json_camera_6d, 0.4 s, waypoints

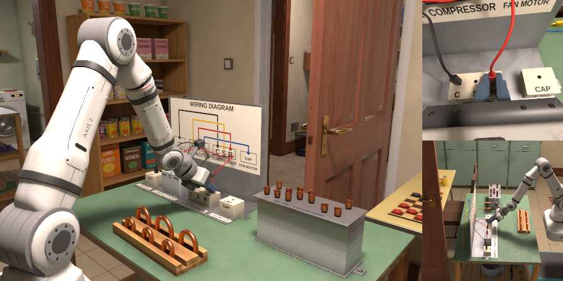R -2 153 1166, 53 50 68, 72 15 -68, 11. Base. Camera 1296, -1 -97 -23
{"arm": {"position": [-0.002, 0.153, 1.166], "rotation": [0.443, -0.851, 0.281, 0.720, 0.150, -0.678], "gripper": 0.011}, "base": [0.000, 0.000, 0.000]}

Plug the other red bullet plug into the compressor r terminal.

{"arm": {"position": [-0.002, 0.152, 1.165], "rotation": [0.449, -0.850, 0.274, 0.710, 0.153, -0.687], "gripper": 0.029}, "base": [0.001, 0.000, 0.000]}
